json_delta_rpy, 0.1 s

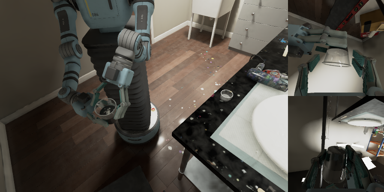R 602 111 232, 45 89 0, -89 44 -12, 54. L 600 110 271, 64 -37 -67, 40 91 -12, 92. Camera 874 298 637, -66 -13 -74, -8 99 -11

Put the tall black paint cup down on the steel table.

{"right": {"grip": 0.43}}
